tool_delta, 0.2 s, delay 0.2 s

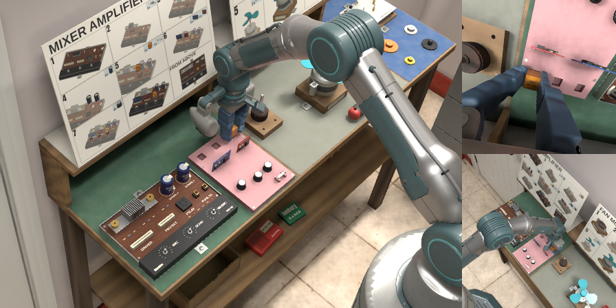R 108 1412 1219, 1 100 -1, -69 0 -73, 23. Base. Camera 1429, 6 77 63, 100 -8 0

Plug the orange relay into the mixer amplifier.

R502506479500500500477 B500500500
